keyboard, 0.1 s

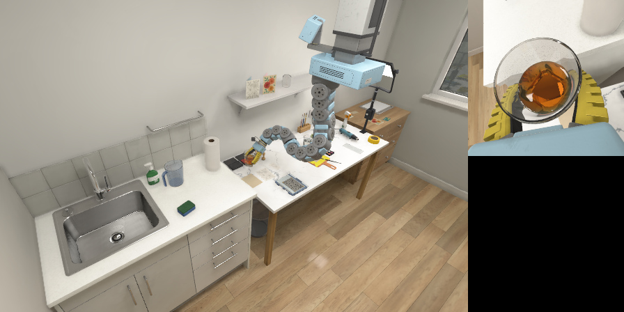R 105 1095 1499, -63 68 -38, -52 0 85, 70. Base. Camera 1361, 0 58 82, 100 0 0

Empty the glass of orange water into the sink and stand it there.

> x10 B 0 28 0.0
